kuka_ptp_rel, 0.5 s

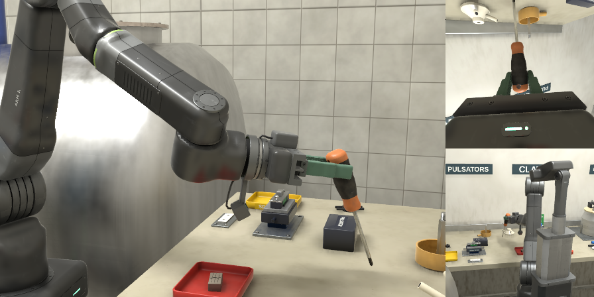R joints 22 32 86 110 42 -123, 695 -82 189, 94 30 -15, -30 95 0, 32. Torso joints 318. Camera 661 -903 367, -18 97 -18, 98 18 0

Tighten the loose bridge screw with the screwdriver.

PTP_REL {A1 -2.14, A2 -2.54, A3 0.48, A4 -22.90, A5 -7.69, A6 19.90}
GRIP(15.7)
